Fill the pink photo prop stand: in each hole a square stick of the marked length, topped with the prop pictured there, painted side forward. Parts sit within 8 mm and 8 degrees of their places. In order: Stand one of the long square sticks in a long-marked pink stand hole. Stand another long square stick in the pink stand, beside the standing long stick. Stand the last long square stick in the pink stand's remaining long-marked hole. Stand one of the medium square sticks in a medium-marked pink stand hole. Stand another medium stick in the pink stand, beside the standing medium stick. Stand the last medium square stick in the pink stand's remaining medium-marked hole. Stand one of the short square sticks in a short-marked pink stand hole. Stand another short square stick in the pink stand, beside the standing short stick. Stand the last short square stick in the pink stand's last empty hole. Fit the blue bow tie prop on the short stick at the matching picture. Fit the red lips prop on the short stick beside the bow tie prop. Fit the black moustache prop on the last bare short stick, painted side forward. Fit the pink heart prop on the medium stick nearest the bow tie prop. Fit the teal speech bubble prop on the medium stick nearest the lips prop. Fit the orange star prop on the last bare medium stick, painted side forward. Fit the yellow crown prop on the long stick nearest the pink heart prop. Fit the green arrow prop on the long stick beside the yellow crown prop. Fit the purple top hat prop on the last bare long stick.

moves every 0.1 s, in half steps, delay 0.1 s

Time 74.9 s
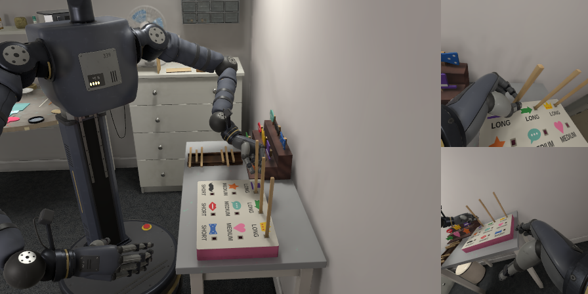C528 R442648408530546584595492471096t515488623i521606624m504606625r487607622l472604602e347605421 L527648494507558419401497490003t516466625i516439625m507455563r490457556l478458551e504592604

L500500500t499502500i499500500m500501507r500502506l501502505
L501496506m500501505r500502504l500502504
L499490514m500501507r500502506l501502504
L496482526502500500500m500500505r500501505l500501504
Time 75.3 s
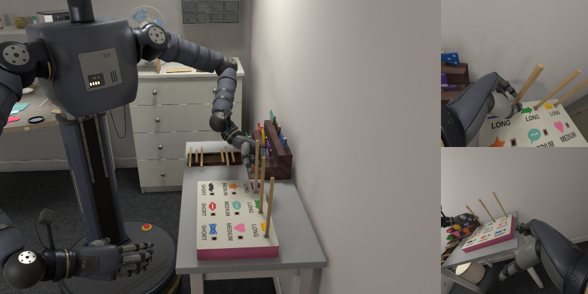C528 R442648408530546584595492471096t515488623i521606624m504606625r487607622l472604602e347605421 L527648494507558419401497490005t516468625i516438625m507456568r490459560l478460555e504592605

L493474541506500501500m499500505r500501505l501500504
L488474545512500501500t499498500i500502500r500500502
L481482542522502502500m500500502r500500501
L475490540532502501500m500500501l500500501
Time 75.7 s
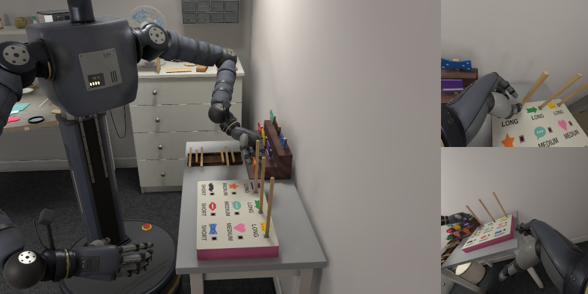C528 R442648408530546584595492471096t515488623i521606624m504606625r487607622l472604602e347604421 L525643502507562422401497489005t515468625i516439626m506456573r490460566l479461559e503585611

L473492540536502503500
L473494542538502503500
L474496546538502503500
L474500550538502503500
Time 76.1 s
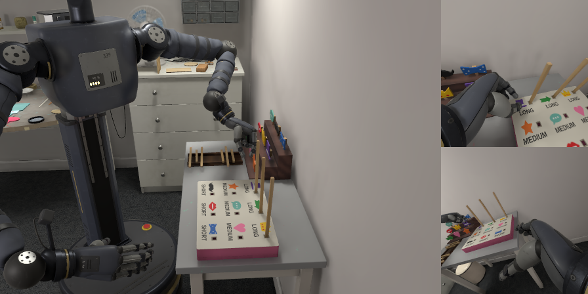C528 R442648408530546584595492471096t515488623i521606624m504606625r487607622l472604602e347605421 L519642514504582443400499490002t515466625i516440626m506456574r490460566l479461560e503578614

L480502554538502503500
L485510563538502503500
L490518573538502503500
L495526585538502503500
